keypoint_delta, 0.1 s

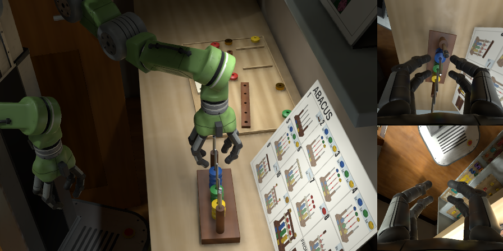R -337 918 799, 0 100 0, 69 0 72, 30, tips 18 -23 146, 18 23 147, -18 23 147, -18 -23 147. L 32 846 848, 1 100 0, 98 -1 18, 36, tips 18 27 147, 18 -26 146, -18 -26 146, -18 27 146. Base. Camera 982, -2 66 75, 100 4 0

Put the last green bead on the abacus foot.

R500500500497500496503500503t500499500i500501500m500501500r500499500 L515448519493501503504500495t500499500i500500500m500500500r500500500
